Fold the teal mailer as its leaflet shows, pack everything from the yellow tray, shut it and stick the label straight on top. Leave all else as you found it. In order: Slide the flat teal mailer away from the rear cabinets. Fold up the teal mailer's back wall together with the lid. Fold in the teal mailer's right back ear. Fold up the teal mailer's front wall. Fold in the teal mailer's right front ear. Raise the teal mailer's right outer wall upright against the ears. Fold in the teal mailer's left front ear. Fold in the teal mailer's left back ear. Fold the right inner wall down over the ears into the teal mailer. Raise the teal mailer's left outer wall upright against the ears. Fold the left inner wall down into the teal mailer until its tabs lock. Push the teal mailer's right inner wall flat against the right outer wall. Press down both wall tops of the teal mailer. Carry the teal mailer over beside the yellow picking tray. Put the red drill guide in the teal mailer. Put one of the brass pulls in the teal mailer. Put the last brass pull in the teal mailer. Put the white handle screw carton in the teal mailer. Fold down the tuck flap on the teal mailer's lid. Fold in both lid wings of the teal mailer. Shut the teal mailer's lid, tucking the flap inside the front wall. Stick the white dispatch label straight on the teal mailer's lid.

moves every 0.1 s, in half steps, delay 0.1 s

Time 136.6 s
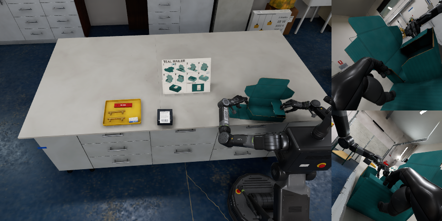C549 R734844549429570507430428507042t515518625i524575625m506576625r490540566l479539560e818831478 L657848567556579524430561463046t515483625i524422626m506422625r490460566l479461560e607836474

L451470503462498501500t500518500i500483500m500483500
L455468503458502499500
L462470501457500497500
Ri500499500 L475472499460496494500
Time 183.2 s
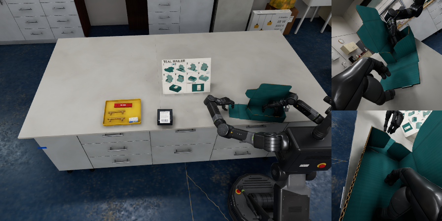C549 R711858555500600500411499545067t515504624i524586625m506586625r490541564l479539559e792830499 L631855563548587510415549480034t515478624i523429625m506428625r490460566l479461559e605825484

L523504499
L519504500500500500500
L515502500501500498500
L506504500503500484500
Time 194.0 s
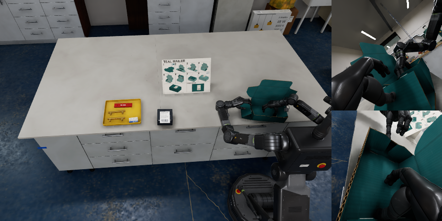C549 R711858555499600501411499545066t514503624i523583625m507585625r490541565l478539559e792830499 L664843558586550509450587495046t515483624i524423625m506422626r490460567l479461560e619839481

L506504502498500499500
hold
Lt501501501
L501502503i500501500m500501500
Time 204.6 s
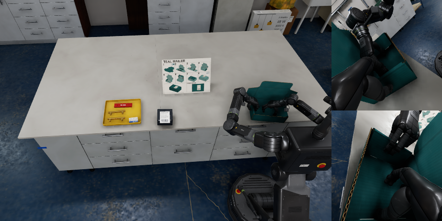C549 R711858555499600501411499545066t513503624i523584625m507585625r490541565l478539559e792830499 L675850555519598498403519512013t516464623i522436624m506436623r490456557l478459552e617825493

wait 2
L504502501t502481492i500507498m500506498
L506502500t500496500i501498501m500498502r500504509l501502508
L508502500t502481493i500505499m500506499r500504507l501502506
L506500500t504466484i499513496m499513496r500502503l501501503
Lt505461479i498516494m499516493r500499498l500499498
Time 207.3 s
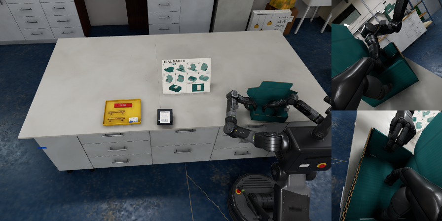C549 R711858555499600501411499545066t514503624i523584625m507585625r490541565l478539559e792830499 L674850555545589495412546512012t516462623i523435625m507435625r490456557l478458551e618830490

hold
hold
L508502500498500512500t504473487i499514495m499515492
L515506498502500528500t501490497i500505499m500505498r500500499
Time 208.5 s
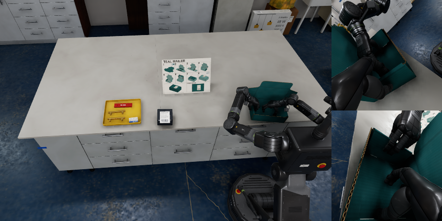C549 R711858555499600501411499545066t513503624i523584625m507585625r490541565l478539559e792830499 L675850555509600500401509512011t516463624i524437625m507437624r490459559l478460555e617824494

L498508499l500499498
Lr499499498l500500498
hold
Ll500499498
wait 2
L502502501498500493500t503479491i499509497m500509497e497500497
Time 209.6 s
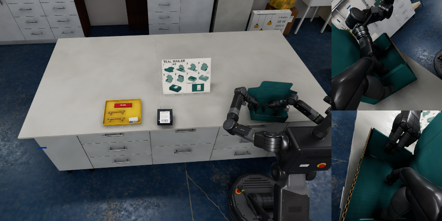C549 R711858555499600501411499545066t514503624i523584625m507585625r490541565l478539559e792830499 L676849554519598498403520512018t514468625i523435625m505435625r489457556l477459552e617824494

L506496502498500479500t501497499i500497500m500498500
L506496502498500479500t501506499i500491500m500491500r500501504l501500502
L508496502496500478500t501511499i501485500m501486500l501502505
L506498500496500480500t501511498i501487500m501485499r500502507l501501504
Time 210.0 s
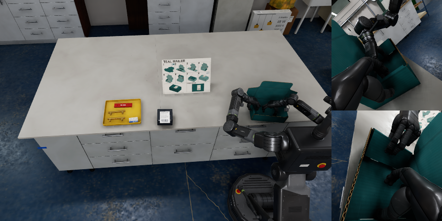C549 R711858555499600501411499545066t514503624i523584625m507585625r490541565l478539559e792830499 L677848554533594496406533512033t514476625i523428625m505428625r490458558l478459553e617827492

L504498501498500480500t501508498i501494500m501489499l500500503
Li500501500m501499500r500499503l501500502
Lt501499500i500505500m500504501r500500504l501501503
Lt500498501i500500501
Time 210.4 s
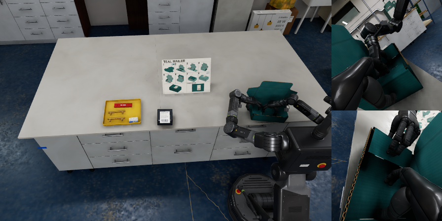C549 R711858555499600501411499545066t514503624i523584625m507585625r490541565l478539559e792830499 L678847554543590495411543511054t515487623i524419625m507417625r490459563l478460557e618829491

Lt500499501i500499500m500505500
Lt500500501m500505500
L501504503499500504500t500493500i500503499m500503499
L499508502501500511500t501491500i500504500r500500498l500500499
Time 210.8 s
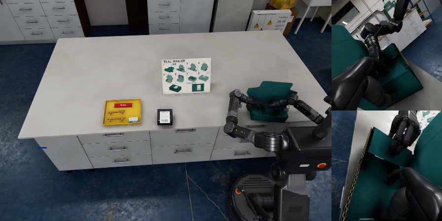C549 R711858555499600501411499545066t514503624i523584625m507585625r490541565l478539559e792830499 L678847554543590495410543511052t515487624i524419625m506421625r490460566l479461559e618829491

L499510502501500517500i500504500
L502510501502500520500i500503500m500504499r500500497l500499498
L504510501502500520500i500504500m500505500
L504508501500500519500t500494499
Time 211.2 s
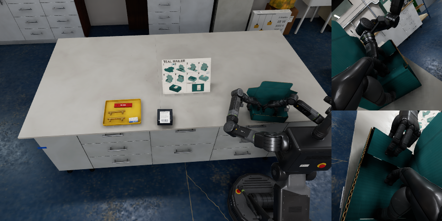C549 R711858555499600501411499545066t514503624i523584625m507585625r490541565l478539559e792830499 L678848554533594497406533512046t515483624i524422625m506422624r490459564l478461558e618828492

L499506502499500516500t500494499i500504500
L497506501500500513500t500493499m500503500
L495504503501500511500i499504500m500504500
L493504502
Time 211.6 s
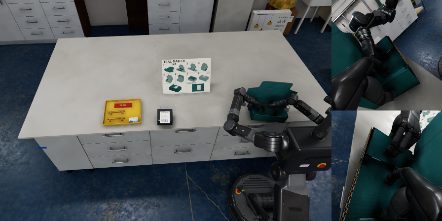C549 R711858555499600501411499545066t514503624i523584625m507585625r490541565l478539559e792830499 L678849554523597498404524512041t515480624i524424625m506424625r490459563l478460557e618826493

L491504501500500506500i500504499m500505499
L491504503t500495500i500505499
L489504503m500505499
L488504505m500505499
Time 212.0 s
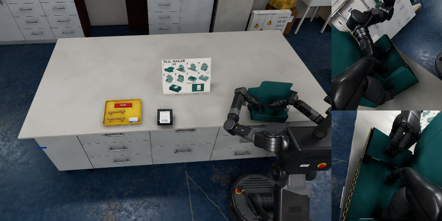C549 R711858555499600501411499545066t514504624i523584625m507586625r490541565l478539559e792830499 L677849554520598498403520513036t515476624i524426625m506426625r490459563l478460557e617825493

L489504503t500497499i500505499m500505499
L491504503t500496499i500504500
L491504503
Li499504500
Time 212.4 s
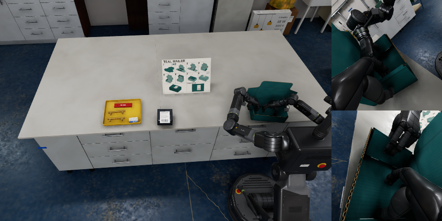C549 R711858555499600501411499545066t514504624i523584625m507585625r490541565l478539559e792830499 L676849554520598498403520513029t515472623i524428625m507428625r490459563l478460557e617825493

Lm500504499
Lt500499500
hold
Lt500499500i500504499m500504499
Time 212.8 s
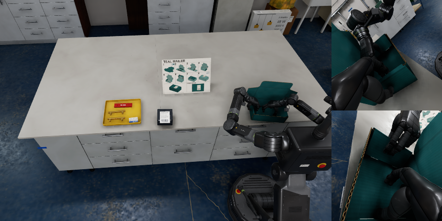C549 R711858555499600501411499545066t514504624i523584625m507586625r490541565l478539559e792830499 L675849554520598498403520513027t515471623i523429625m507429625r490459563l478460557e617825493

Lt500499500
hold
Lt500499500
Lt500497500i500504500m499504500
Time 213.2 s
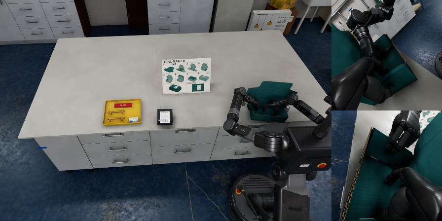C549 R711858555499600501411499545066t514504624i523584625m507585625r490541565l478539559e792830499 L675849554520598498403520513025t515470623i524430625m507430625r490459563l478460557e617825493

L497502503
L508504502499498504500t500501500i500502500m500502500
L516504501500500506500t500497500i500503500m500503499r500500503l501501502
L514502502t502481494i499510497m500510496r500500501l501500500
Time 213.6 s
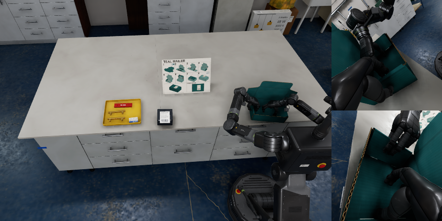C549 R711858555499600501411499545066t514503624i523584625m507585625r490541565l478539559e792830499 L676849554518598498402518512023t515470623i524432625m506432625r490459563l478460557e617825493

L505500504t504465485i498516495m499516494r500499498l501499498
L499500502499500497500t505461481i498516495m499515494r500500497l501500497
L502498501498500493500t505462481i498513496m499512496r500500497l500500498
L499498502499500489500m500513495r500500497l500500498
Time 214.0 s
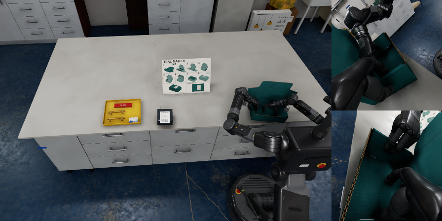C549 R711858555499600501411499545066t514503624i523583625m507585625r490541565l478539559e792830499 L676849554517598498402517512013t515466623i523438624m506438623r490459562l479460556e617825494

L497498503498500485500i498514495l500500498
L497498503498500480500r500499497l501499498
L495498503497500476500t504465481i498515494m499514493r500499497l500499498
L493498502496500474500
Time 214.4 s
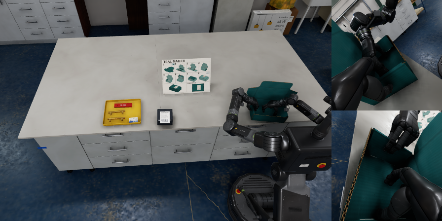C549 R711858555499600501411499545066t514503624i523583625m507585625r490541565l478539559e792830499 L675849555527596497405527512012t516464623i523437624m507438624r490459559l479460553e617826493

L493498502496500474500
L493498502496500478500t504468483m498516493r500499498l500499498
L495498503499500483500
L495498503499500489500
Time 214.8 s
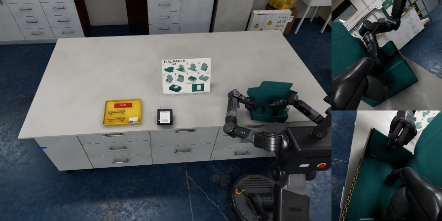C549 R711858555499600501411499545066t514503624i523584625m507585625r490541565l478539559e792830499 L674850555542591495410542511011t515463622i523436625m506436625r490458557l478458551e617829491

Li498517493m500517491
hold
hold
hold
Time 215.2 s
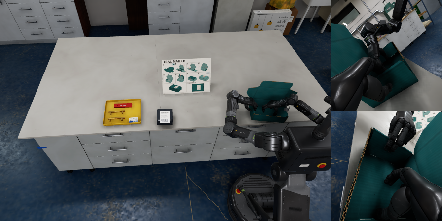C549 R711858555499600501411499545066t514503624i523584625m507585625r490541565l478539559e792830499 L674850555544590495411544512011t515462622i522436625m506436625r490457556l478458551e618829490

L499490504497498484500t502478490i499513496m499513494
L499484502495498469500t501493498i500504499m500504499
L499480502494500460500t500501500i500499500m500499500r500500501
L501478503496500459500t500500499i500497500m500498500r500500501
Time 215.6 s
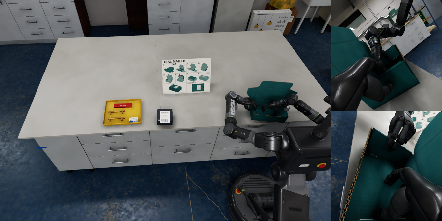C549 R711858555499600501411499545066t514503624i523584625m507585625r490541565l478539559e792830499 L674848555555584494417555510013t515465623i522437625m506437625r490457556l478458550e618831490

L501482503495500463500t500499499i500496500m500496500
L500486500494500465500t500499499i500496500m500496500e511512497
L499486502496500465500t500504499i500493500m500494500r500501502l500501501e511510497
L497488501496498465500t501510500i501491500m500492500r500502504l500501503
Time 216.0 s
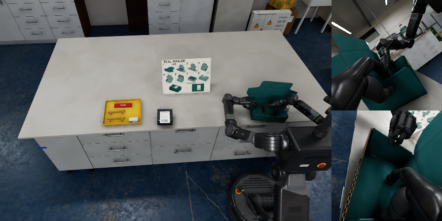C549 R711858555499600501411499545066t514503624i523584625m507585625r490541565l478539559e792830499 L674844555574567492433574508023t514470623i522432625m506433625r490457557l478458551e621833489

L499488502496498467500t501512501r500501503l501502506
L497490501495498469500t501511501i501498500l500501504
L497494501496500478500t500504501r500502503
Lt500499501r500502504l500500502
